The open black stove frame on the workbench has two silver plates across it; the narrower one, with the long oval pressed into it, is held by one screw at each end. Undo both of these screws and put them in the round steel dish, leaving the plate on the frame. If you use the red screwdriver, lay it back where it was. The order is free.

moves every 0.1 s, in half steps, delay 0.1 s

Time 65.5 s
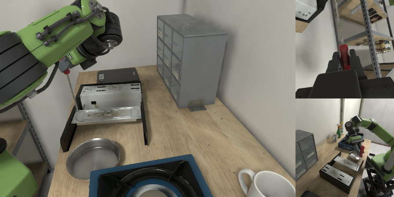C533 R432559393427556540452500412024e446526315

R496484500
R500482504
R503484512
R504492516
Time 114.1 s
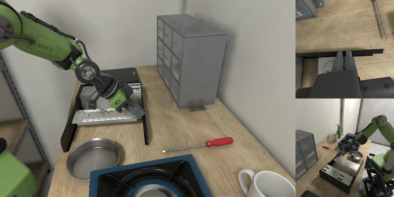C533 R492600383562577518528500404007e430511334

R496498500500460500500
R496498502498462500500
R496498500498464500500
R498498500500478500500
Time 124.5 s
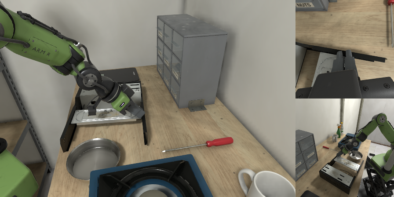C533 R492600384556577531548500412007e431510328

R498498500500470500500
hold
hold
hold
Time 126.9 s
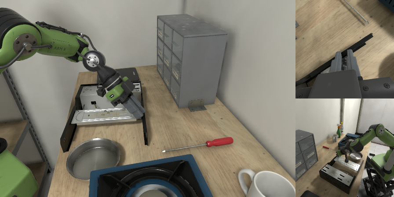C533 R492600382559577477463501407013e425526358

R498498498
hold
hold
R498498498500500500487
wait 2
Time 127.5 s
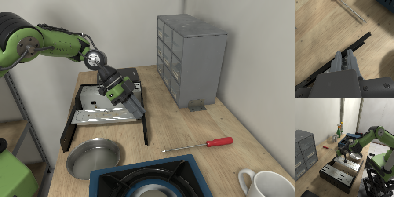C533 R492600382559577476462500408013e425526358

hold
hold
hold
R500496500500492498500
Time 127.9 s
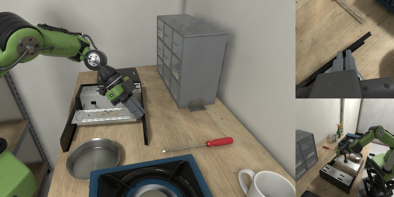C533 R492600382559577476462500408007e425526358

R500496500500476498500
R498496500500464500500
R498496500500460500500
R498496502500460500500
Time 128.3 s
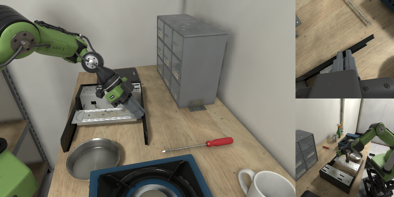C533 R492600382563577487480500402007e426519350

R498496502500462500500
R496496502500462500500
R496496502498462500500
R496496500498462500500
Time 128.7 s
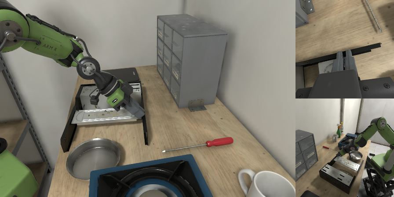C533 R492600383564576506510500400007e428514341

R498496502500462500500e516488452
R498496502500462500500
R496496500500462500500
R496496500500462498500
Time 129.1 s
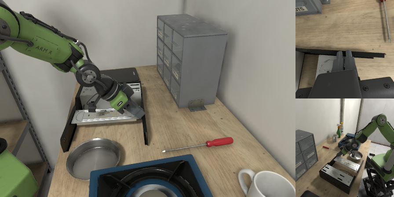C533 R492600384559577524538500408007e431511331

R496496502500462498500
R496496500500470500500
R498496500500486500500
hold
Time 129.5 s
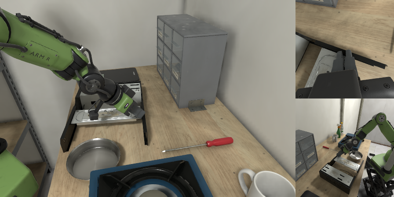C533 R492600384552577538559500419007e433511324

hold
hold
R498496498500500500510
R498496498500500500506
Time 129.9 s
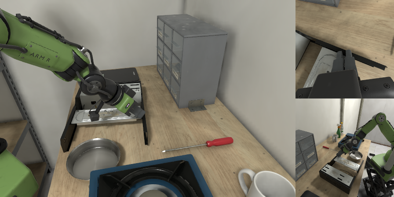C533 R492600384552577538559500420007e433511324

hold
hold
hold
hold
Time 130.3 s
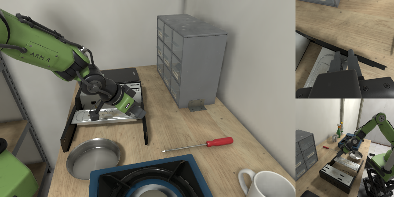C533 R492600384552577538559500420017e433511324

hold
hold
hold
hold
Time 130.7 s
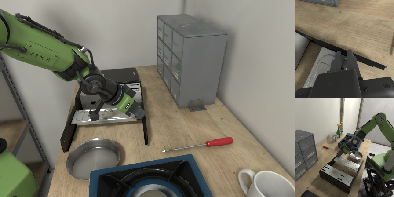C533 R492600384552577538559500420013e433511324

R498498498500508500500
R498498498500524500500
R498496498500536500500
R498496496500540498500
R498498496500540498500
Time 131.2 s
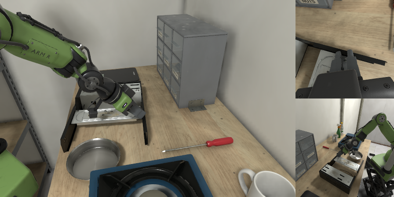C533 R492600384558577528543500410013e430511331

R498498496500538500500
R500496496500538500500
R500498496500540500500
R498498496498540500500
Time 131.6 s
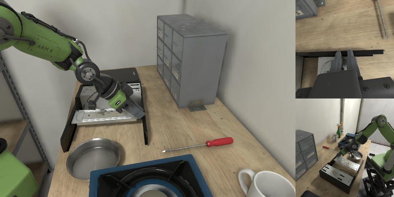C533 R492600383563577510515500401013e428514341

R498496496498538498500
R498496496500538498500
R497498494500540500500
R497498494500540500500
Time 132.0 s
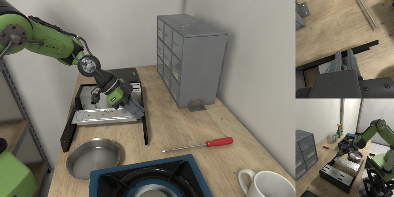C533 R492600382564577491486500401013e426520351

R498498496500538500500
R498498496500528498500
R498498498500514498500
hold
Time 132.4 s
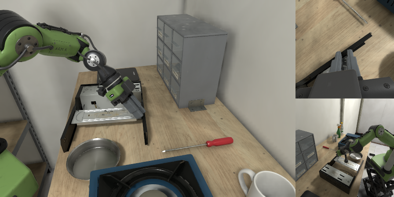C533 R492600382560576476462500407013e425527358

hold
hold
hold
R498498498500500500487
hold
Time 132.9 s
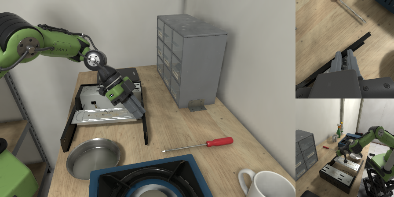C533 R492600382560576475462500408013e425527358

hold
hold
hold
hold
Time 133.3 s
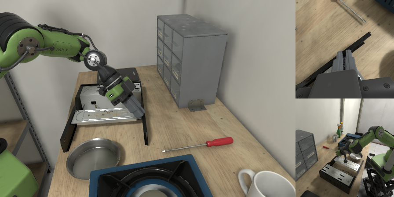C533 R492600382560576475462500408007e425527358

R498496498500492500500
R498496500500476500500
R498496500500464500500
R498496500500460500500
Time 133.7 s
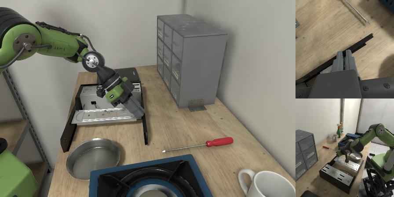C533 R492600382563576485477500403007e426521353

R498496500500462500500
R498496502500462500500
R498496502500462500500
R498496502498462500500
